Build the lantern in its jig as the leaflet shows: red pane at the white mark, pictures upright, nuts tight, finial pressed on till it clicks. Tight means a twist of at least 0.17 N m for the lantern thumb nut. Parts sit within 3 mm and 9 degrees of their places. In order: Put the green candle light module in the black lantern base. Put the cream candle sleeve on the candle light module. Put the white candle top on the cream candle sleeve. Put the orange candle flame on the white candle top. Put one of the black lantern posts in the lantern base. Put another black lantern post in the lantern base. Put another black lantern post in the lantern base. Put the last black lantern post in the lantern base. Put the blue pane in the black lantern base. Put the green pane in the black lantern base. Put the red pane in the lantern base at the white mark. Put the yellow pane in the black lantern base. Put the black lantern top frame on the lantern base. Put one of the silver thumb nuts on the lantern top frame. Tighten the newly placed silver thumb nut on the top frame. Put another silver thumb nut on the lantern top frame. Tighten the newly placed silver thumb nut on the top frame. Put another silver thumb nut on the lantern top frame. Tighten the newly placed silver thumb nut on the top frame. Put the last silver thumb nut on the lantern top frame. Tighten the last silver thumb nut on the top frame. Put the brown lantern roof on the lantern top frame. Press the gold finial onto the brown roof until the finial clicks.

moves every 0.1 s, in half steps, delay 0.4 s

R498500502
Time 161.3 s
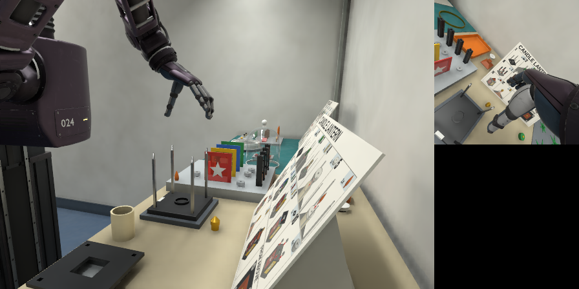C512 R486514409500600500599500485081t513490603i518589604m503589605r489590602l476588586e457442350

hold
Ri501500500r500491501l500498501
Rm501500500r500464495l502480506
Ri502500500m502500500r502446473l505455497
Rr502456456l506448473
Rl503467461
Rl502489470
Rl500500486
Rr500501496l501500495
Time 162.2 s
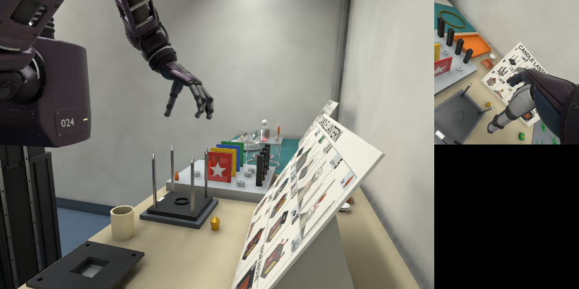C512 R486514409500600500599500485081t513490603i519589604m504589605r489554596l478566591e457442350

Rr500500498l501500498 B497504496
Rr500500498l500500499 B489514486
Rr500500498 B479527474
Rr500500499 B472538464
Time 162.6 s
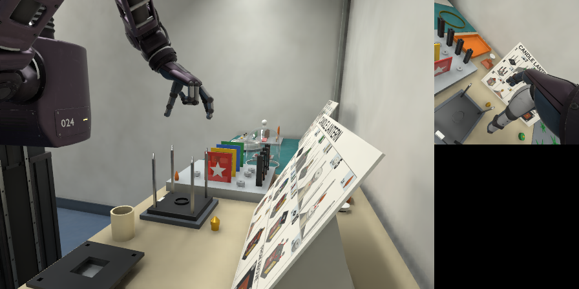C512 R486514409500600500599500485081t513489603i520589604m505589605r491533559l482532553e457442350

Rr500501499 B468543460
B469542461
B474534468
B484521480
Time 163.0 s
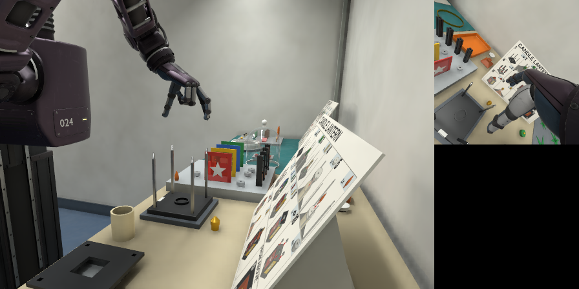C512 R483514410500600501598500481081t513489603i520589604m505589605r491533557l482532551e452442354

R506502492
hold
hold
hold
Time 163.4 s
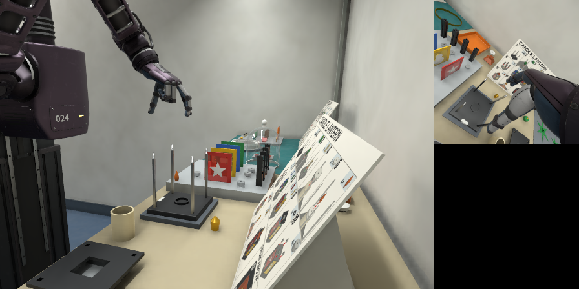C512 R472513421500600500596500471081t513489603i520589604m505589605r491534556l482532551e436442366

hold
R501510485t500503501i500496501m500497500e487490494
R506524456500502500500t500512501i500485501m500488500e478486484
R511538427500504500500m500488500e478500461
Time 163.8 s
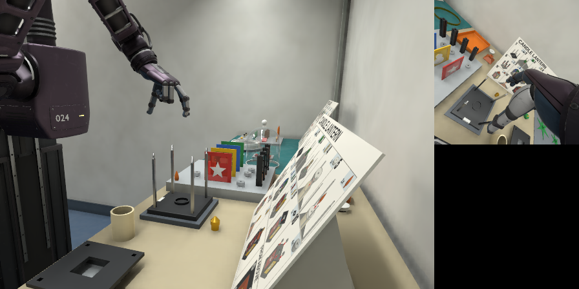C512 R472514421500600501595500469081t513489603i520589604m505589605r491534556l482532551e434442368

R513546413500506500500t500513500i500489500m500488500e486524441
R516552404500506500500t500511500i500491500m500488500e488540428
R515554402500506500500t500506500i500496500m500495500
R513552402498506501500t500506500i500496500m500495500
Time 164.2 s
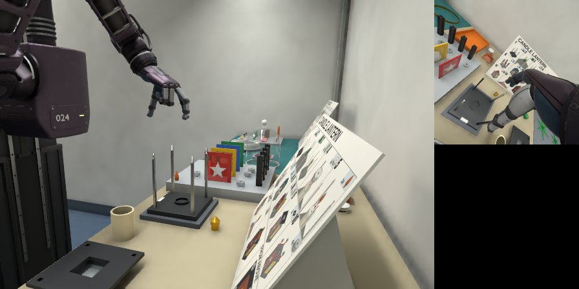C512 R472516417500600500595500469078t513493604i520583606m505585605r491534556l482532551e432441366

R513554402498506501500t500505500i500499500l501501499e477564421
R516552404497506499500t501516498i500493499m500493498r500500498l501501498e471576417
R515554402499506498500t500505500i500497500m500497500r500500499l500500499e465582421
R515552402499506498500t500497500i500501500m500500501r500499500e455586425
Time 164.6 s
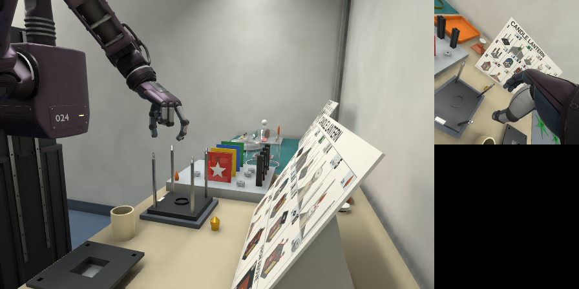C512 R475526398500600501594500465050t513508605i520569606m505571605r491534556l482532551e429447353

R515554402500506500500i500503500m500502501r500500501l500500501e451592430
R515552402498506501500e448586442
R515552402497506499500e448584452
R515552402499506498500e449574463
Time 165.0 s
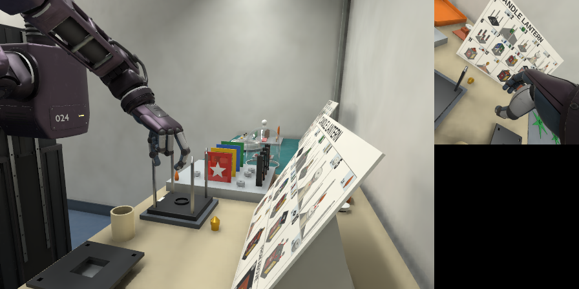C512 R478537378500600500592500462034t513519604i520565605m505566604r491534554l482533549e423461336

R515552402499506498500e462552477
R515548408499506498500
R514548417
R510546437499504498500
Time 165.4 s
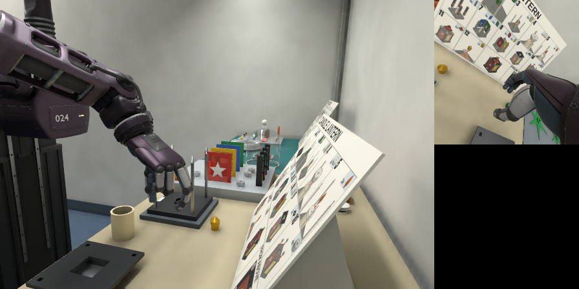C512 R481548358499600500591501458044t513511604i520567605m505568605r492534555l482533550e413479324

R505546458e497532497
R502536480e499532498
R501522496
R501508502
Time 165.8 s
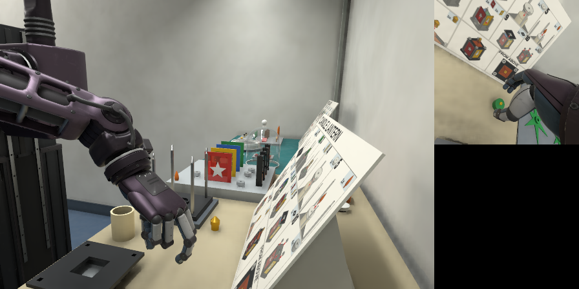C512 R484558339500600500589500455044t513511604i520567605m505568605r492534556l482533550e407487321

hold
hold
hold
hold
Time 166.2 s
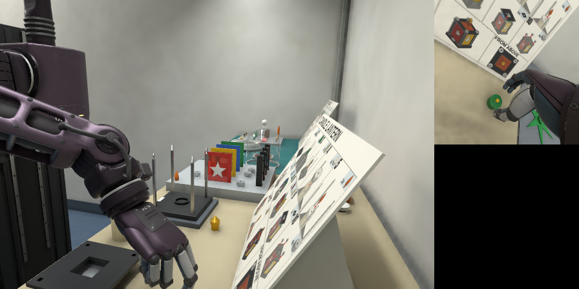C512 R485566333500600500589500454044t513511604i520568605m505568605r492534556l482533550e407493320

hold
R499498504
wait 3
R502512499
R503526497501502502500
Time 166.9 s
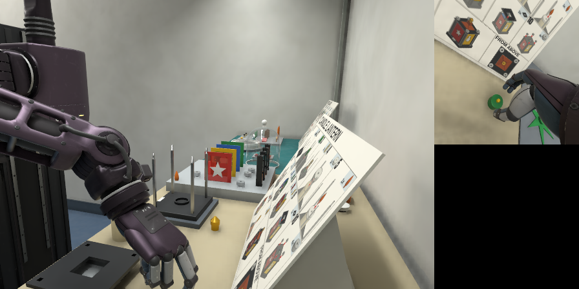C512 R485566333501600500589500454044t513511604i520568605m505568605r492534556l482533550e407493320

R504536499
R502532499
R501522502
R499510503
R499502503
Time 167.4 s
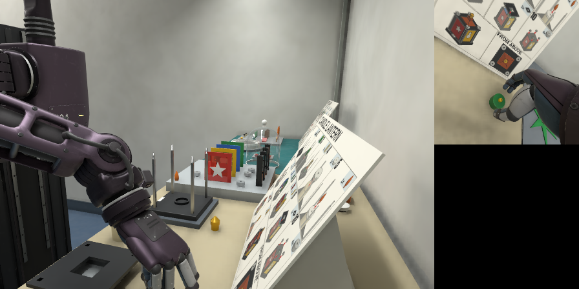C512 R485569332500600500588500453044t513511604i520568605m505568605r492534556l482533550e408494321

hold
hold
Rt500506500i500495500m500495500
hold
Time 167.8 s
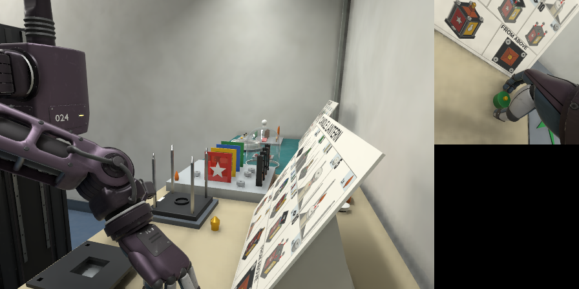C512 R486574332500600500588501453044t513511604i520567605m505568605r492534556l482533550e410497321

Rt500506500i500495500m500495500
Rt500504500i500495500m500495500
Rt500504500i500496500m500495500
Rt500504500i500496500m500495500
Rt500501500i500496500m500495500
Rt500499500i500495500m500500499
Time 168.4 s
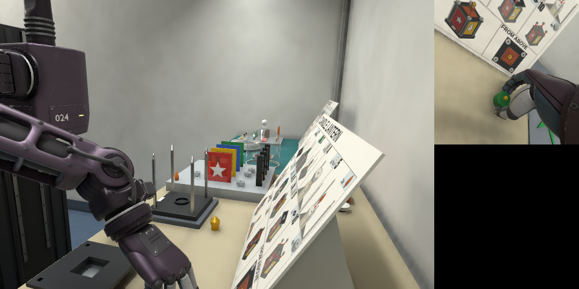C512 R486574332500600500588500453034t513516604i520563605m505563605r492534556l482533550e410497321

R499486503t500507499i500498500m500497499
R499460503t501515497i499497499m500495498r500500497l500500498
R499428511t502521494i499494498m500491497l501500498
R500406523t501518495e489454498
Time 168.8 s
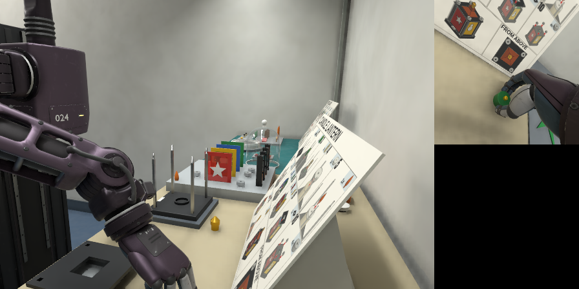C512 R486574332500600500588500453028t513518605i520559605m505559606r492534556l482533550e410497321

R497398541t501518495i499490498m500489497r500500498l501500498
R495402561r500500498
R494414582r500500498l500500498
R496432599
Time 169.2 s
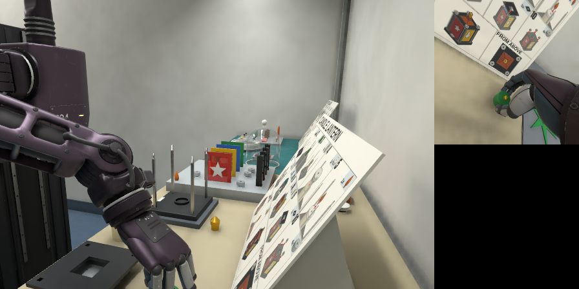C512 R486566333500600500588500453026t513520604i520558605m505559605r492534553l482533549e408494321

R495448609r500500498l500500498e549462525
R493458615e558458533
R492462617e567442547
R493462616501498502500i499491497r500501498l500501498e571426565
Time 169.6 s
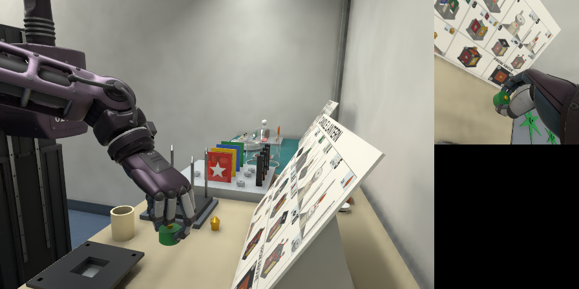C512 R485547344500600500588500453025t513520604i520558606m506558606r492534551l482533547e408485321

R493464616e568408580
R492462617e561400597
R492464617e554406608
R492468617m499489496r500501499l500501499e548426608
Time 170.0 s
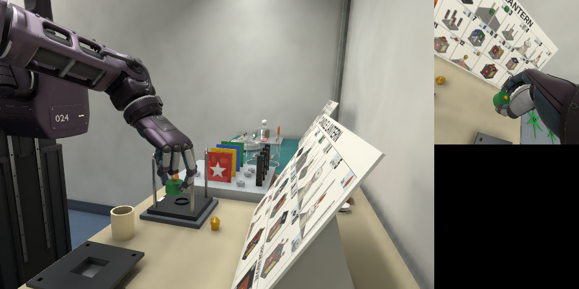C512 R484538366500600500588500453025t513520604i520558606m506558606r492534550l482533545e419476328

R491484615e545444613
R492506613e548470615
R493538602
R494572582
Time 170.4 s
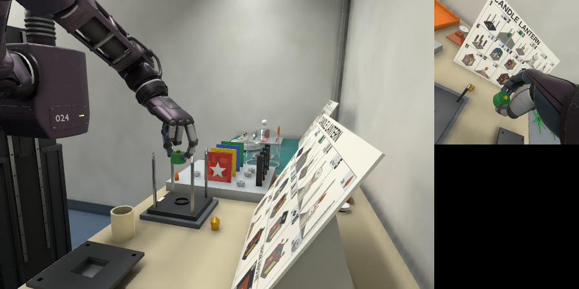C512 R482531389499600500589501454025t513520604i520558605m506558606r492535548l482534543e432457346

R497590552
R498592526500500500500
R497572510e531548523
R497544503
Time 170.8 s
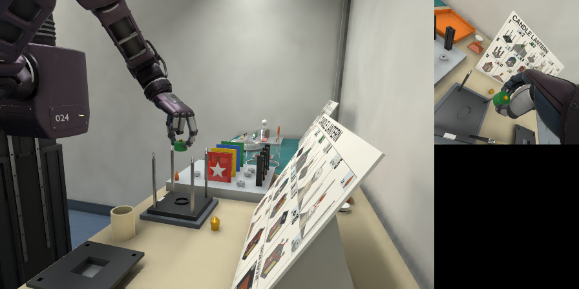C512 R481532411499600500589501453025t513520604i520558605m505558606r492535547l482535542e442450368

R498520501
hold
hold
hold
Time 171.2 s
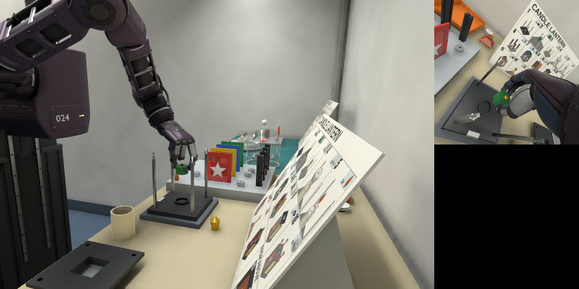C512 R481549418499600500589501453025t513520604i520558605m505558606r492535547l482535542e452462377

R498518501497500499500
R498536501
R496550501497500499500e519548506
R498550501497500499500e518558498
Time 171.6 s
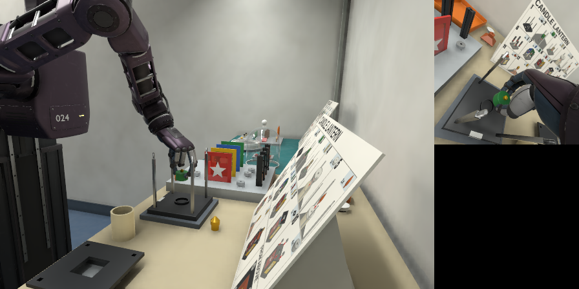C512 R481552418499600500589501453025t513520604i520558605m505558606r492535547l482535542e453464378

R498546501497500499500e515556495
R499538503e511548494
R499522503e506530492
hold
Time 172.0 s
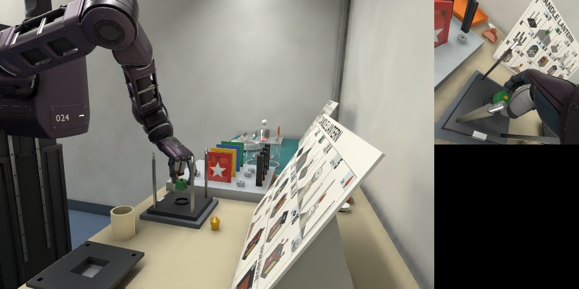C512 R480559418500600499589500454025t513520604i520558605m505558606r492535547l482535542e455469379

hold
R498498501
hold
hold
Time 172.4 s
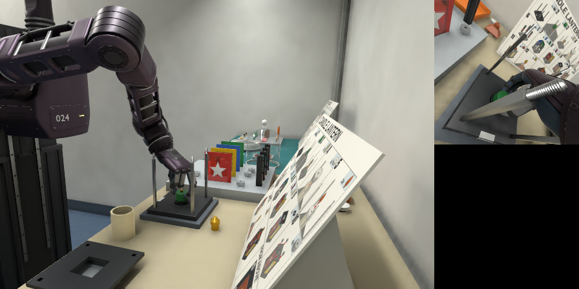C512 R480566418500600498589499454025t513520604i520558605m505558606r492535547l482535542e457479378

hold
R498502501
R498506501
R499508503
R501510502
R499510503
hold
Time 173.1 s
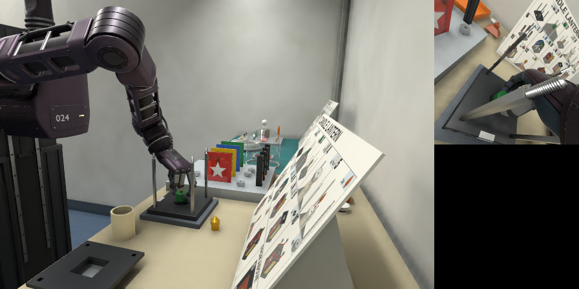C512 R480566418500600498589499454025t513520604i520558605m505558606r492535547l482535542e457479378

hold
Rt500513497i499493499m500492497
R498500501t500505499i500498500m500497499
Rt500499500i500501500m500501500
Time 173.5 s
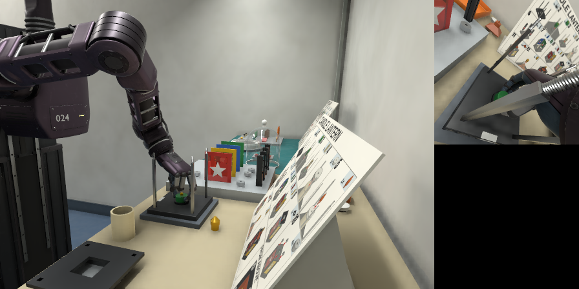C512 R480568418500600498588499453025t513520604i520558605m505558606r492535547l482535542e458481378

Rt500497500i500503500m500503500
Rt500495500i500505500m500505500
Rt500483499i500517499m500517499r500500503l500499503
Rt500486500i500514500m500515500r500499503
Rt500491500m500510500r500499506l501498505
Ri499502500l500499502
Rr500499504
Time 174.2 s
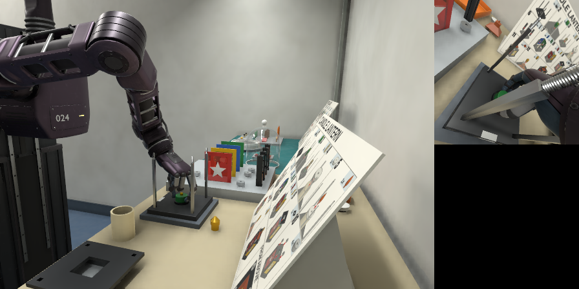C512 R480568418500600498589499454034t513516605i521562605m505562606r492535547l482535542e458481378

R499494503l500500501
R499474503r500500502
R501448502e489444504
R500422500l500500501e478412510
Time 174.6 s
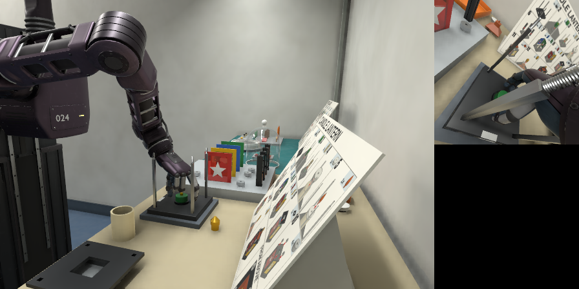C512 R480568418500600498589499454058t513504605i520575605m505575606r492534553l482533547e458481378

R499402503l500500501e468406500
R499390503l500500501e460408488
R497388499500496500500l501500502e452408485
R490394491500482500500e444416466
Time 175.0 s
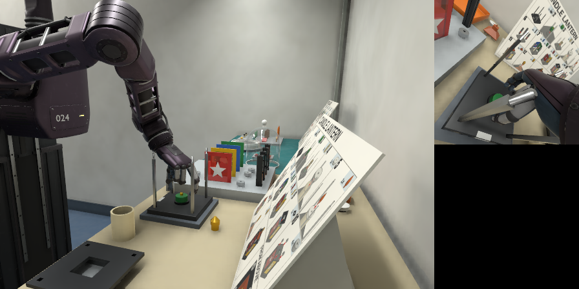C512 R480561418500600498589499454058t513504605i520574605m505575606r492534555l482533548e457476378

R481410481500466500500e437434439
R473440469501450502500
R468472462501438502500
R465498459501432502500
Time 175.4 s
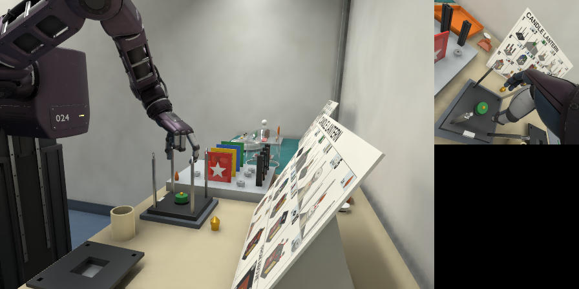C512 R480539417501600498589498455058t513504605i520574605m505575606r492534555l482533550e449457377

R465508459500432500500e438520401
R462514458501432502500e432522407
R463514460499432503500e431532410
R463516460499430503500e428550408
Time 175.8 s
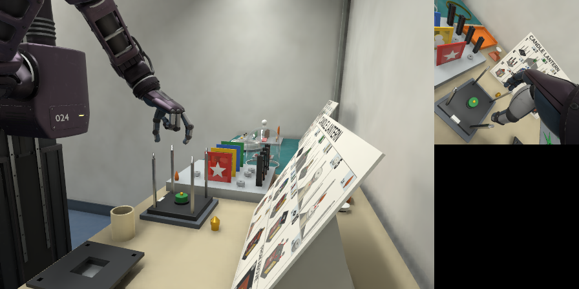C512 R474529411501600498600499490058t513504605i520574605m505575606r492534555l482533550e437449361

R463516460501430502500e427556417
R465518459501432502500e432556430
R467518460500434500500e441560444
R466528463500432500500e448578448
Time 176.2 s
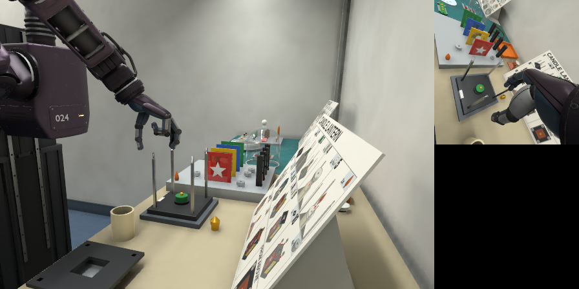C512 R467532403501600499593500537058t513504605i520574605m505575606r492534555l482533550e424454342

R465538461500430500500e457592455
R465558461500432500500e469590466
R469576466500440500500m501499500
R478582478500456500500
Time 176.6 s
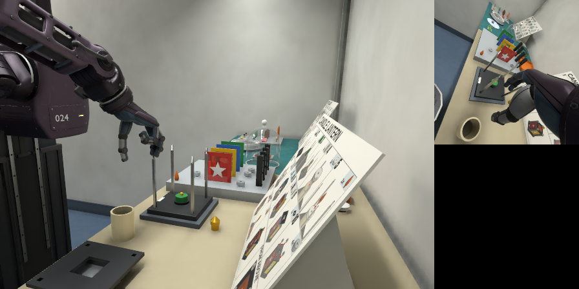C512 R460535394500600500566500575058t513504605i520574605m505575606r492534555l482533550e410465327

R488578489498474501500
R495554498
R498530501
R500512500
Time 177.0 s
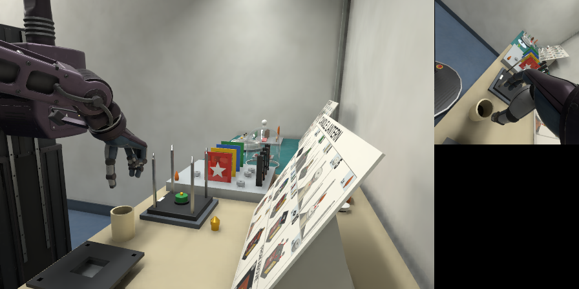C512 R453548387500600500529499596058t513504605i520574605m505575606r492534555l482533550e404482320

hold
R499500503
hold
hold
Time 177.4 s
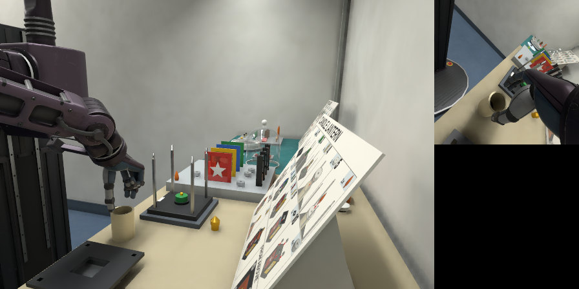C512 R453558385500600500522500598058t513504605i520574605m506574606r492534555l482533550e406488320

R501514502
R501528502
R501536504e511512502
R501534504e515512506
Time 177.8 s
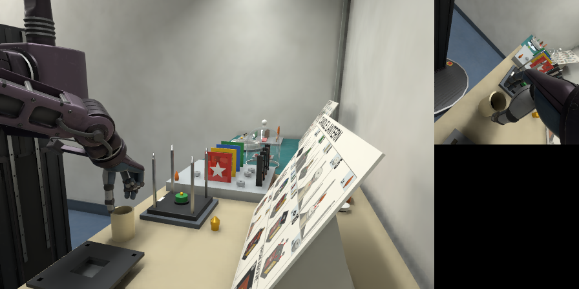C512 R452558385500600500522500598058t513504605i520574605m506574606r492534555l482533550e406489320

R501524502500500500500e507508502
R501512502e502502499
hold
hold
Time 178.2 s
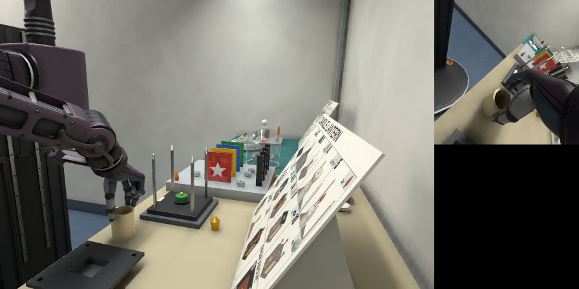C512 R453563386500600500522500598058t513504605i520574605m506574606r492534555l482533550e408490321

hold
Rt499505500i500495500m500495500
hold
Ri500495500m500495500
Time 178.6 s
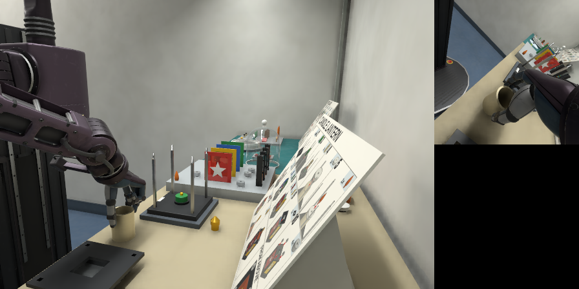C512 R453566386500600500522500598058t513504605i520574605m506574606r492534555l482533550e409491321

Rt500504500i500495500m500495499
Rt500504500i500495500m500494499
Rt500504500i500495500m500495500
R499500503t500499500i500498500m499500500
Rt501506500m500498500l500500499
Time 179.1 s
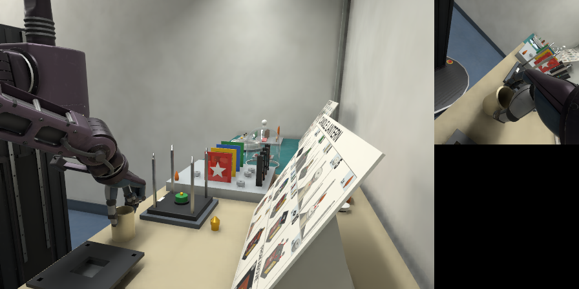C512 R453566386500600500522500598048t512509605i520569605m506569606r492534555l482533550e409491321

Rt501512499i500496500m500496499r500500497l500500498
Rt501517498i500494499m500493498
R501486502t501515498i499493499l500500498
R501460502t501516498i499491499m500491498r500500498l501500498
R499430503r500500498
R499404504r500500498l500500498
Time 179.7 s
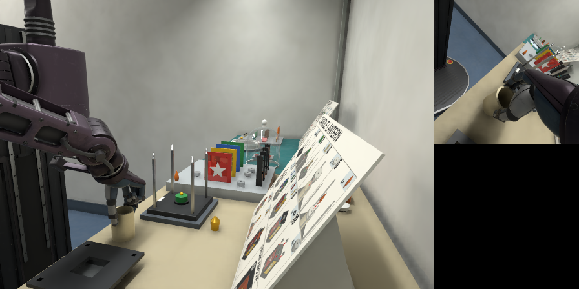C512 R453566386500600500522500598043t513511605i520566605m505566605r492534555l482533549e409491321

R505388509r500500498l500500498e481452500
R512384515501502502500e491448505
R520386527501506502500t501517497r499500498l500500498e506446513
R531394540500510500500e524444521
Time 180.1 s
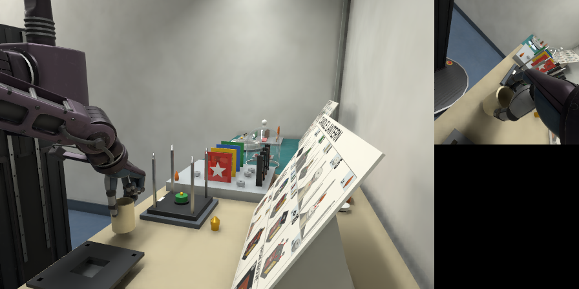C512 R453559386500600500522500598041t513511605i520565605m506565605r492534552l483533547e407488320

R545408557500512500500e547440532
R558428571500514500500r500501499l500501499e563442542
R568452580500518500500e576446556
R572478587500520500500e582454567
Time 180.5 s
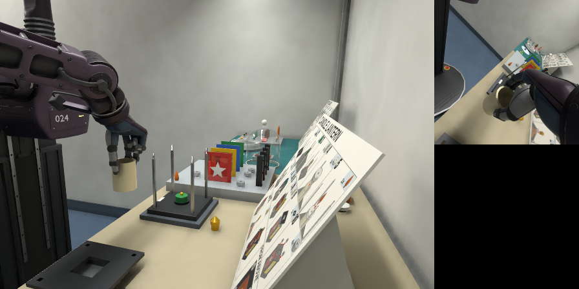C512 R455536388500600500524500597041t513511605i520565605m506565605r492534550l482533545e405479321

R569510584502520499500e581468569
R561548574501516497500r500501499l500501499
R546582554499512498500
R529604536499508498500
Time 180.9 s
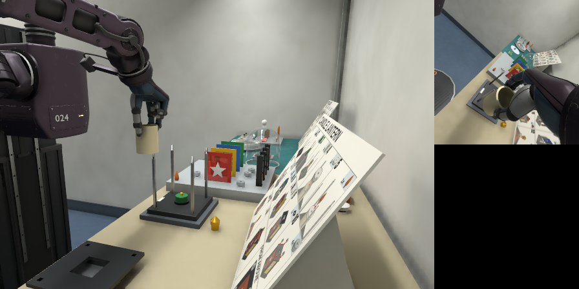C512 R466521401500600500533501594041t513511605i520565605m506565605r492534548l482534543e417467330

R515608520501506497500e548526536
R505600509
R501576502e525534512
R498546501500500500500e512534498
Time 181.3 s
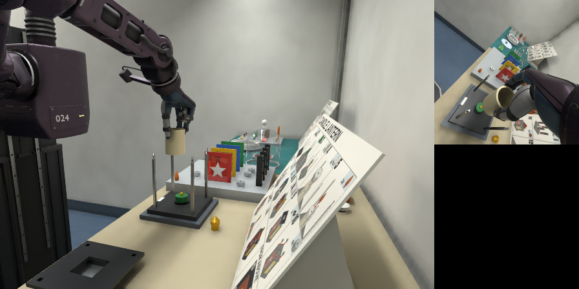C512 R478528415499600499544501590041t513511605i520565605m506565605r492535547l482535543e433463343

R498522501e505522496
Re501510497
hold
hold
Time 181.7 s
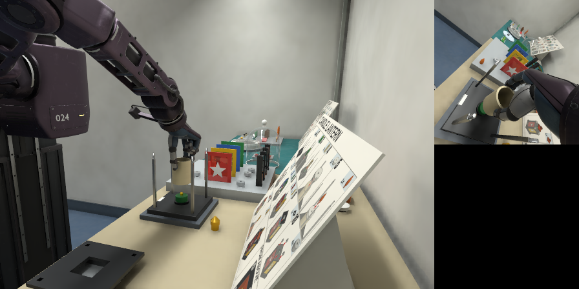C512 R480547418500600500546500589041t513511605i520565605m506565605r492536547l482535543e441469349

R499516503
R501530502503500501500e507532496
R501538502e508548491
R500532500e506540494
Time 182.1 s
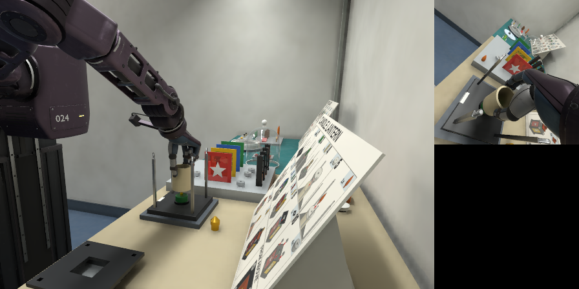C512 R480550418500600500546500589041t513511605i520565605m506565605r492536547l482535543e441472348

R498522501e504520499
Re503508503
hold
hold
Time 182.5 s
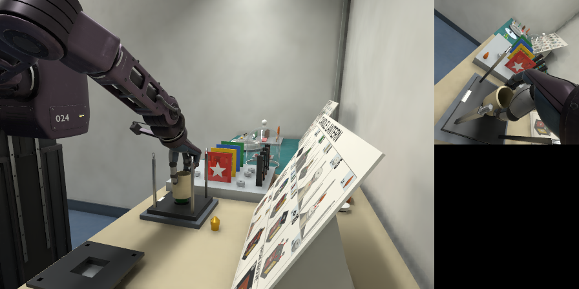C512 R481556418499600501546499589041t513511605i520565605m506565605r492536547l482535543e442477347

hold
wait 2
R499500503
R499504503
R499508503
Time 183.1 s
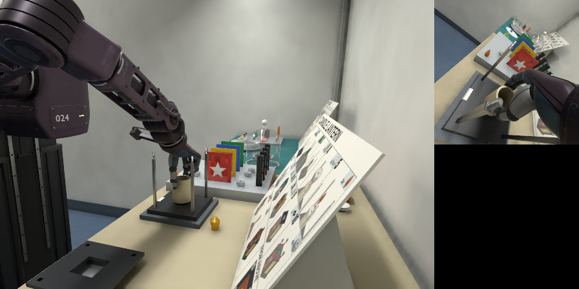C512 R480558418499600501546499589041t513511605i520565605m506565605r492536547l482535543e443480347

R499510503
R499508503
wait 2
Rt500512498i499494499m500494499
Rt500504500i500498500m500498500
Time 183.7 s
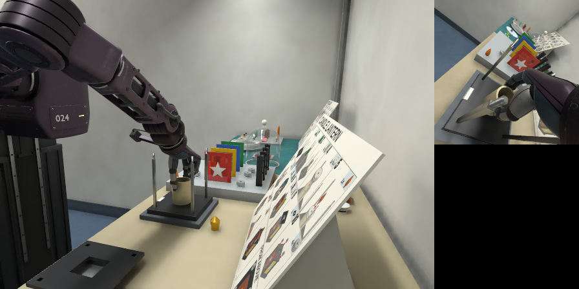C512 R480559418499600501546499589041t513511605i520565605m506565605r492536547l482535543e443481347

Rt500499500i500501500m500501500
Rt500497500i500503500m500503500
R501500502t500495500i500505500m500505500
Rt500492500i500510500m500509500r500500503l500499503
Rt500495500i500507500m500507500r500499503
Rt500498500r500499506l501498505
R499494503l500499502
